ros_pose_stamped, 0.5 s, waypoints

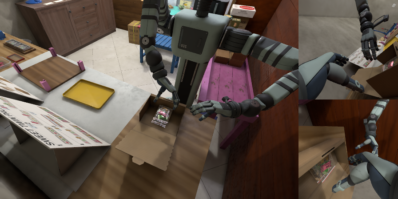R 504 42 910, 53 7 -84, -13 99 0, 81, tips 12 -8 104, 18 87 105, 4 87 106, -10 87 102. L 512 185 939, 48 -63 -62, -38 49 -79, 80, tips 12 7 104, 18 -86 105, 3 -85 105, -10 -86 103. Base. Camera 911 186 1380, -60 -33 -73, -51 86 3
right_pose: {position: {x: 0.5043, y: 0.0421, z: 0.9099}, orientation: {x: -0.062, y: 0.958, z: 0.019, w: 0.280}}
right_gripper: {position: 0.0806}
right_thumb: {thumb_x: 0.0124, thumb_y: -0.0075, thumb_z: 0.1042}
right_index: {index_x: 0.0178, index_y: 0.0868, index_z: 0.1050}
right_middle: {middle_x: 0.0037, middle_y: 0.0871, middle_z: 0.1055}
right_ring: {ring_x: -0.0104, ring_y: 0.0868, ring_z: 0.1021}
left_pose: {position: {x: 0.5123, y: 0.1853, z: 0.9394}, orientation: {x: -0.289, y: 0.852, z: -0.415, w: 0.139}}
left_gripper: {position: 0.0799}
left_thumb: {thumb_x: 0.0123, thumb_y: 0.0068, thumb_z: 0.1044}
left_index: {index_x: 0.0178, index_y: -0.0860, index_z: 0.1050}
left_middle: {middle_x: 0.0033, middle_y: -0.0854, middle_z: 0.1050}
left_ring: {ring_x: -0.0102, ring_y: -0.0856, ring_z: 0.1026}
base: {forward: 0.0000, left: 0.0000, turn_left: 0.000}

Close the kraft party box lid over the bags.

right_pose: {position: {x: 0.5046, y: 0.0420, z: 0.9151}, orientation: {x: -0.062, y: 0.958, z: 0.019, w: 0.279}}
right_thumb: {thumb_x: 0.0122, thumb_y: -0.0075, thumb_z: 0.1042}
right_index: {index_x: 0.0177, index_y: 0.0874, index_z: 0.1051}
right_middle: {middle_x: 0.0037, middle_y: 0.0874, middle_z: 0.1054}
right_ring: {ring_x: -0.0103, ring_y: 0.0876, ring_z: 0.1026}
left_pose: {position: {x: 0.5128, y: 0.1851, z: 0.9390}, orientation: {x: -0.289, y: 0.852, z: -0.414, w: 0.139}}
left_gripper: {position: 0.0794}
left_thumb: {thumb_x: 0.0124, thumb_y: 0.0067, thumb_z: 0.1045}
left_middle: {middle_x: 0.0033, middle_y: -0.0851, middle_z: 0.1050}
left_ring: {ring_x: -0.0101, ring_y: -0.0852, ring_z: 0.1026}
base: {forward: 0.0000, left: -0.0001, turn_left: 0.000}
